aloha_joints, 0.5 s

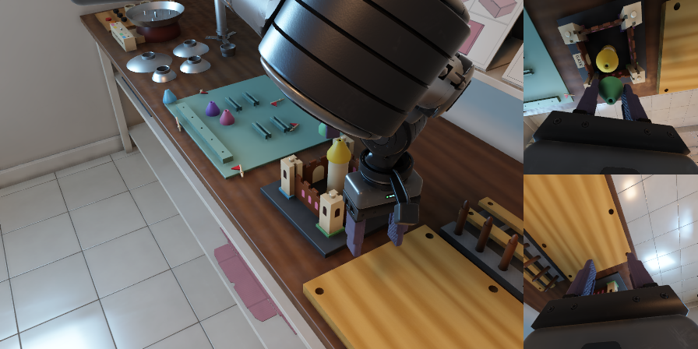R joints 71 72 -107 122 -62 -23 40, 301 -340 222, 0 0 -100, -99 -11 0, 57. L joints 77 6 -110 102 -71 -17 3, 324 -17 224, 0 0 -100, -5 -100 0, 42. Torso joints 707. Base. Camera 67 -816 748, 11 78 -61, 98 -17 -4
[1.341, 0.096, -1.922, 1.772, -1.246, -0.299, 0.049, 0.44, 1.238, 1.248, -1.873, 2.135, -1.078, -0.409, 0.690, 0.61, 0.707, 0.000, 0.000, 0.000]

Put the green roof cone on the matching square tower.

[1.234, -0.150, -1.934, 1.471, -1.227, -0.303, 0.012, 0.39, 1.239, 1.248, -1.873, 2.136, -1.079, -0.408, 0.691, 0.61, 0.707, 0.000, 0.000, 0.000]
